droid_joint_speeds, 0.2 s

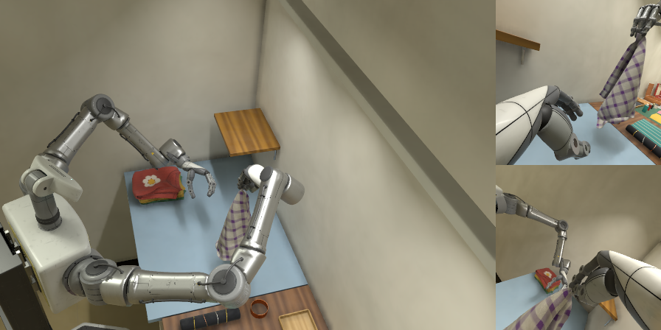R joints 90 72 -57 82 149 -74 -51, 640 -215 1279, 3 41 -91, 3 91 41, 0, tips 20 57 130, 28 61 137, 5 49 131, -11 51 131. L joints 96 54 -127 96 52 35 93, 651 59 1004, -38 -71 -60, -81 56 -16, 49, tips 13 -18 134, 25 -83 136, 7 -83 135, -11 -84 132. Torso joints 716. Base. Camera -132 -1042 2435, 50 54 -68, 77 -63 7

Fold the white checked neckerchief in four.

[0.01, -0.15, 0.12, -0.14, -0.03, -0.38, -0.12, 1.00, 0.000, 0.000, 0.000, 0.000, 0.000, 0.000, 0.000, 0.000, 0.000, 0.000, 0.000, 0.000, 0.00, -0.19, -0.08, -0.23, -0.01, 0.29, 0.31, 0.54, 0.003, -0.006, 0.000, 0.000, 0.000, 0.000, 0.000, 0.000, 0.000, 0.000, 0.006, 0.000, -0.004, 0.000, 0.000, 0.00]
